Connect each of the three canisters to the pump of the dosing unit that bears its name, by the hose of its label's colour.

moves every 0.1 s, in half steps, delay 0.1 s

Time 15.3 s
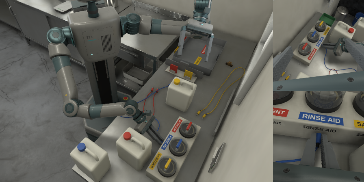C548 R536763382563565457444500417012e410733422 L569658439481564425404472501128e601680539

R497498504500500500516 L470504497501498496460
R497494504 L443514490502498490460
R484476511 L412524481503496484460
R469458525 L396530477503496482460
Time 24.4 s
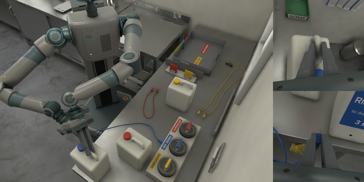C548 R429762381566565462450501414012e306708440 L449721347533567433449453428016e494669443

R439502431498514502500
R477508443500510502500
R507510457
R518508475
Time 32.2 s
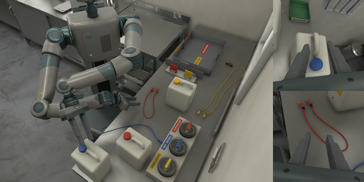C548 R507753452562564546560500420037e382719410 L445708355535565433450452428044e495661444

R591496596498462500500
R592496595498462500500
R592496595498462500500
R590500592500464500500
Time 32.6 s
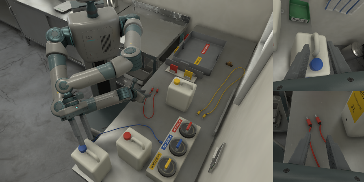C548 R523753468549564560578500437037e408720414 L445708355535565433450452428044e495661444

R579514584500468500500
R565530570500476500500
R542544550498486500500
R523546530498494500500
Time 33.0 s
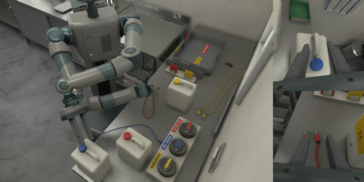C548 R536757481538564567587500451037e427721422 L445708355535565433450452428044e495661444

R510532516
hold
hold
R500500502
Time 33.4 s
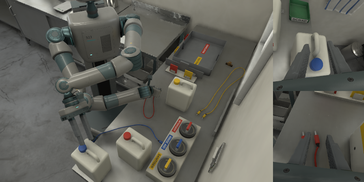C548 R537761483538564567587500451037e428723424 L445708355535565433450452428044e495661444

hold
R500502502500500500492
R504520511
R509540520
R512548526
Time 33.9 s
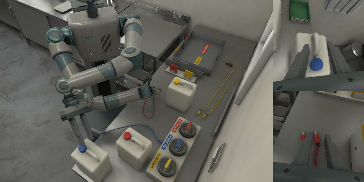C548 R537765484537564567587500452029e429725425 L445708355535565433450452428044e495661444

R510542522
R506526515
hold
hold
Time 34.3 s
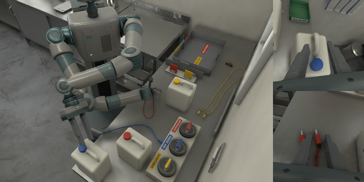C548 R539770487538564567587500451029e430728428 L445708355535565433450452428044e495661444

R500500502500500502471
hold
hold
hold
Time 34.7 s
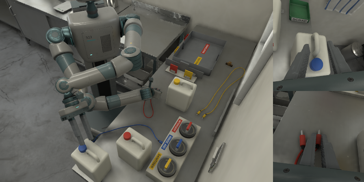C548 R539770487537564567587501451012e430728428 L445708355535565433450452428044e495661444

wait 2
R501474496498502500500
R503448484498506500500
R506432454500518498500
R504438426500528498500
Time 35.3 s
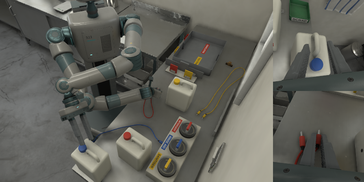C548 R539765485539565566586500449012e429724425 L445708355535565433450452428044e495661444

R503454407502538498500
R504468403500544500500
R505482408500546500500
R507486412500546500500
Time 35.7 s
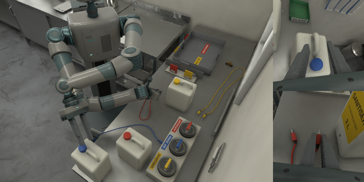C548 R540758469553564555572500431012e420720418 L445709355535565433450452428044e495661444

R506492416500544498500
R505494420500546498500
R505498424500546500500
R504498430500546500500
